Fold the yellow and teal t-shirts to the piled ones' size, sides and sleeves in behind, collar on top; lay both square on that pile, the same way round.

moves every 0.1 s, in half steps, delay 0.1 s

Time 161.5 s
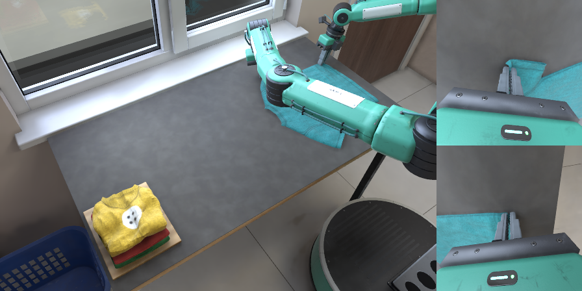C550 R616727556483598489582520554004e711646537 L555728533519598501598481502003e553660440

R505484493491482523500e533518504 L506478487507508477500
R505486493495476523500e527516503 L508478487510512481500
R505488491499474520500 L508482485510512483500e491508489
R505490491499476520500 L508484487510512483500e492504489
R505492493501476522500 L508484485512512482500
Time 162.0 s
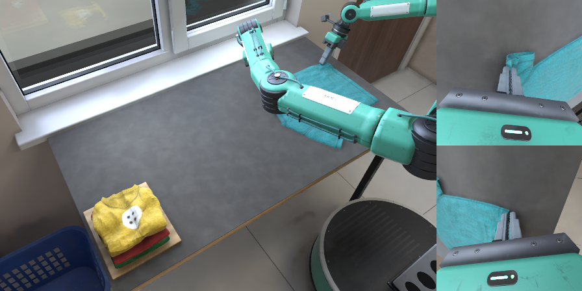C550 R617724554468592479564538567004e720649538 L557723531538592505592462492003e549662436

R505496491501476522500 L508486485512512482500
R505492493501476522500 L508484487514512484500
R505490491501476522500 L508482487514510484500
R505492491503478522500 L508484485514510484500
R503492492505478524500 L508484485516512486500
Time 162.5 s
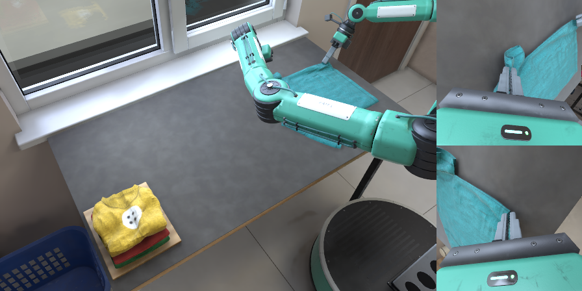C550 R618722552455584471539548579004e728655537 L558719527552584511584451477003e545665429

R505492493509476521500 L510482485519514491500
R505490491512472517500 L514480482522516497500
R505490489514472514500 L514480480522516501500
R505492489514472514500 L512480480522518501500
R507492491516472516500 L512480480522518501500
